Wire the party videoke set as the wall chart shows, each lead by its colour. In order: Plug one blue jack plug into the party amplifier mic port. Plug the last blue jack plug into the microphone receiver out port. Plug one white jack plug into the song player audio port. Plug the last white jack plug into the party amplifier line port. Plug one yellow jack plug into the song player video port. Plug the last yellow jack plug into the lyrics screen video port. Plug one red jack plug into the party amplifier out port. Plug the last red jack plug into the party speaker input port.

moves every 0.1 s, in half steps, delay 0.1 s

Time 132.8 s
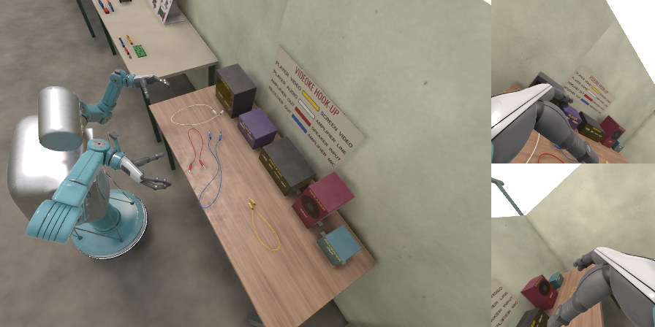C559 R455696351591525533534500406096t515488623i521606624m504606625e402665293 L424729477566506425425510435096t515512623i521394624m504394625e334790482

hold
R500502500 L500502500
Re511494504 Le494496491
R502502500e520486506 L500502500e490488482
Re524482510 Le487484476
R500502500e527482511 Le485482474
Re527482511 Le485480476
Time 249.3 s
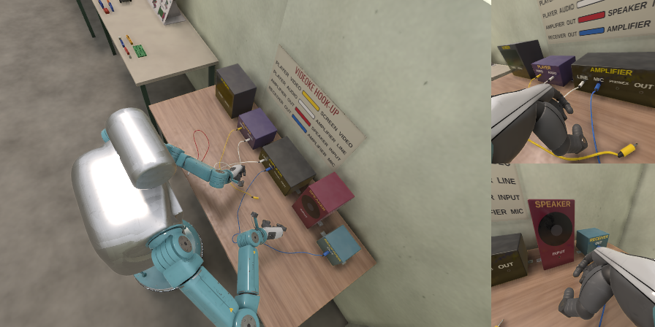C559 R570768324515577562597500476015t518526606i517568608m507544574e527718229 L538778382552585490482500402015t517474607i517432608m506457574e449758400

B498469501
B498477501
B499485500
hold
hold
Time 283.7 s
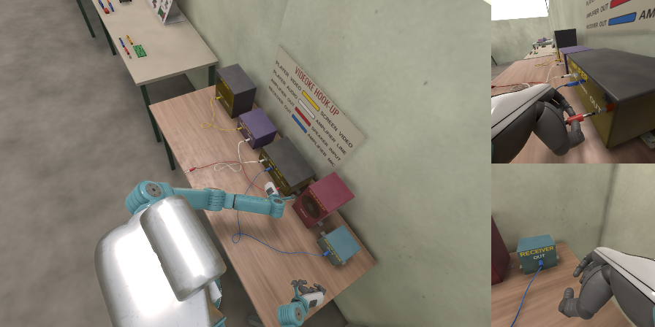C559 R603767265515577562597500476015t518526606i517568608m507544574e561718170 L580786376547583531555500417002t518467607i518443609m507455563e500743343

hold
hold
L500500502502500498500t501493497i502508496m500500501
L505500503t501490495i502511494
L507500505504500497500e505492505
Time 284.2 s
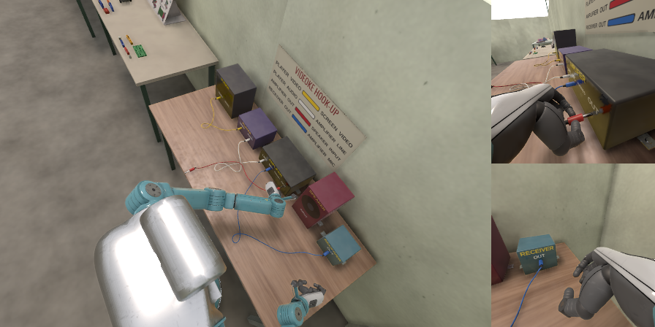C559 R603768265515577562597500476015t518526606i517568608m507544574e561719170 L581786377548582532555500417002t518467607i519443609m507455563e500742343

L511500506e507486505
L512500508t502489494i503512492m500500499e509486504
L514498508500500498500t502487493i503514491e511486502
L512498508t502485492i503516490e510486500
L512498508t503483491i504517489
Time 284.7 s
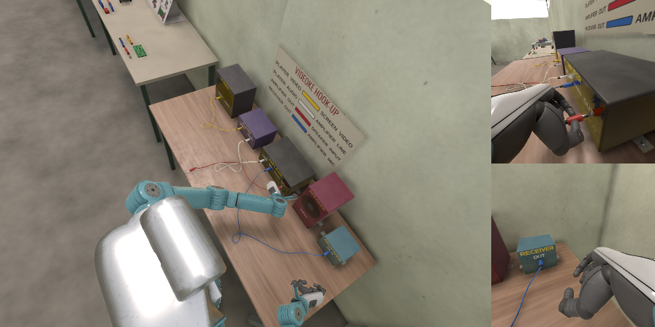C559 R603768265515577562597500476015t518526606i517568608m507544574e561719170 L583786378549581533556500417002t517466606i518444609m507455563e502740343

L516496507t503482489i504519487
L518496509t504481489
L518494511
L518496511
L516496509e516476499
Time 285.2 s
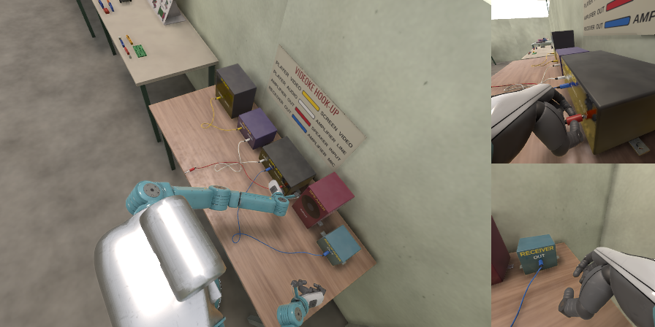C559 R603768265515577562597500476015t518526606i517568608m507544574e561719170 L585786379548581533556500417001t516466606i518443609m507455562e505737342

hold
L509494506
hold
hold
L505496503t502490495i502511494
L502498502t501500500i500501500
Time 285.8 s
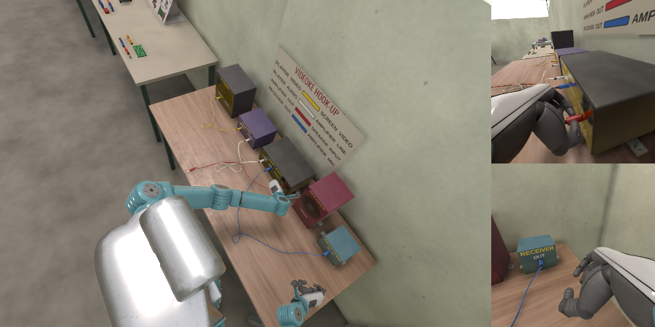C559 R603767265515577562597500476015t518526606i517568608m507544574e561719170 L586786380548581533556500417001t516466606i518443609m507455562e506735342

L502498500t500501500i500499500
Lt500502500i500499500
L500498502t500503499i500499499e502494508
L500498500t500503500i500498499e500494510
Lt500507500i499491499m500501504e499496506
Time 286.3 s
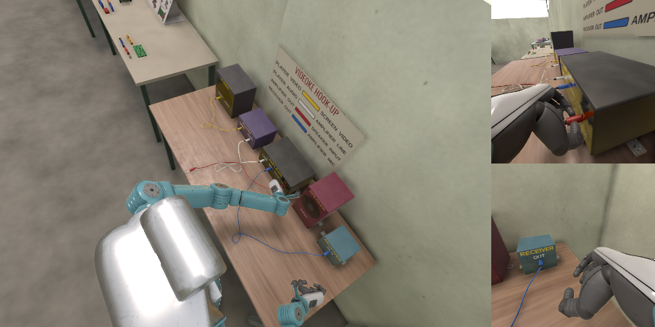C559 R603768265515577562597500476015t518526606i517568608m507544574e561719170 L586786380549581533555500417006t516469606i518441609m507455562e505735344

Lt501504500i499493499m500501506
L500498500t501501500m500500507
Lm500500506
R496500503500498500500 L498498500t501501501i500498500m500500505
R483502516500484500500 L493488495m500500504
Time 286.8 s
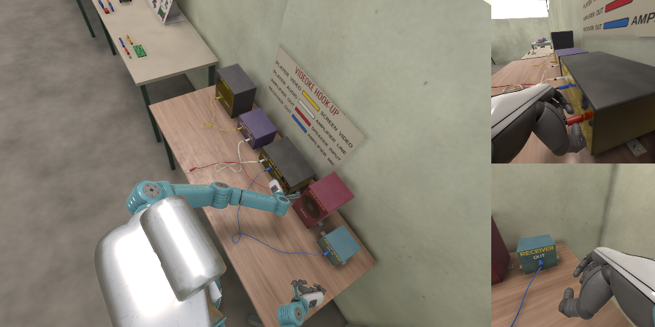C559 R603768265515577562597500477015t518526606i517568608m507544574e561719170 L586785380549581533555500417013t517472606i517433608m507456571e506735344

R461506532498468500500 L486476490t500502500
R442508550498450500500 L477464484
R427508565498436500500 L468458484500502500500e469512539
R422508570498432498500 L458464492500510500500e451518554
R420508570498432498500 L447474502500520500500
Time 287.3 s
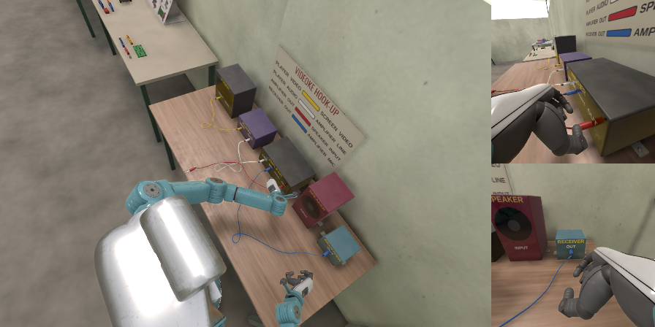C559 R588770278489578562598500518015t518526606i517568608m507544574e562719172 L580777376550581532554500416016t517475606i517432608m507456574e500738351

R420510570496430499500 L440484507500526498500
R420508570498430498500 L439486512502528498500
R420508570498430498500e546490570 L437488512502530498500
R420510570498430498500 L437488512502530498500
R422510570498430498500 L437490512500530498500
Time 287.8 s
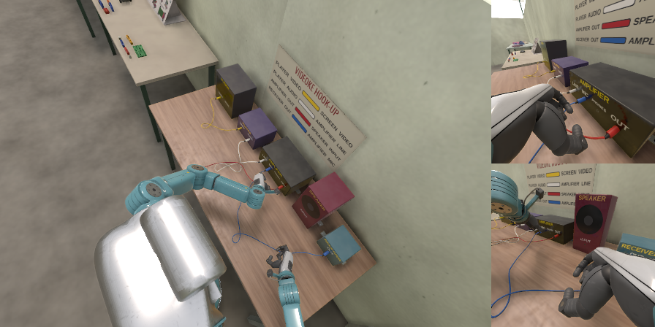C559 R565772296456580541568500574015t518526606i517568608m507544574e570720185 L564772378558579519531500405016t517475606i517432608m507456574e479744368

R420510570498432498500 L439490512500530498500e409484554
R420508572499432496500 L440490514500530498500
R418510573499430496500 L440492514500530498500
R418508571499430496500 L440492514500532498500
R416508571500430498500 L440490514499532496500
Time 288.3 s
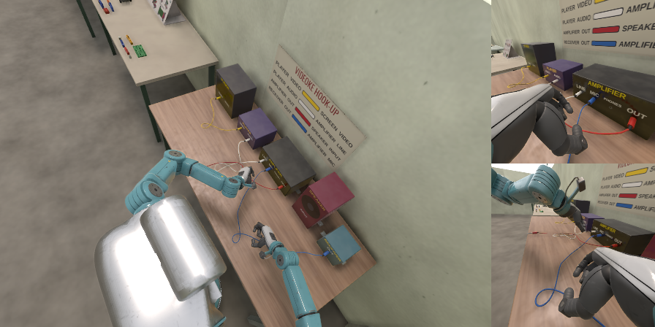C559 R544775315442582505510501600015t518526606i517568608m507544574e580718216 L547770381562578502503500400016t517475606i517432608m507456574e454739382

R416508571502430498500 L438490514499530496500
R418508569502434498500 L440492514500528498500
R433506556502448498500 L453494511500524498500
R454506537502464498500 L469496508500518498500
R479504518502480498500 L484498503
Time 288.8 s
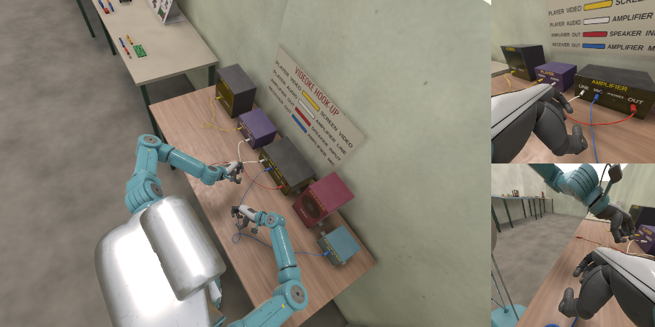C559 R524777331450582474454501589015t518526606i517568608m507544574e569726251 L532768384563577486478500402016t517475606i517432608m507456574e430725389

hold
R500500502
hold
R500500500 B500501500
B500506500
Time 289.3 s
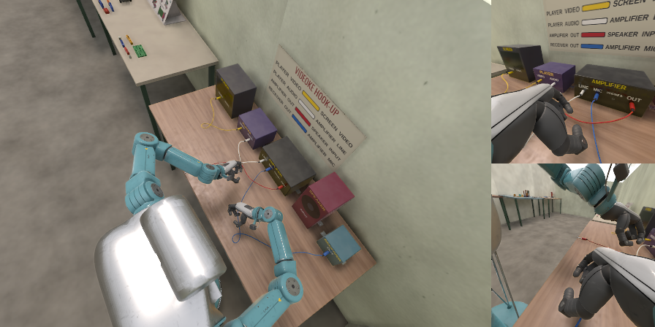C559 R522777332452583471449500586015t518526606i517568608m507544574e565726257 L531768384562577485476500403016t517475606i517432608m507456574e426722390

B500515500
B500526500
B500536500
B500544500
B501551500
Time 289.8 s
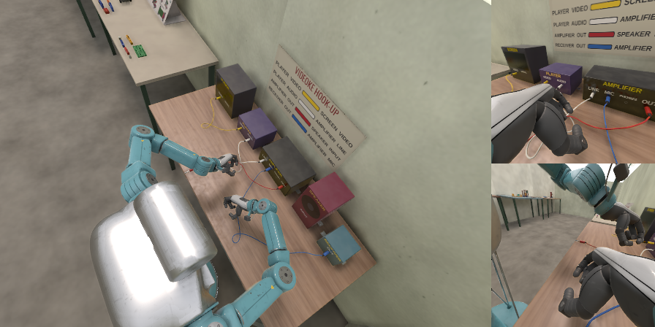C559 R515777343452583472449500586015t518526606i517568608m507544574e560726266 L525768396562577485476500403016t517475606i517432608m507456574e421722399

B501557499
B500562499
B500565500
B500565500
B500564500
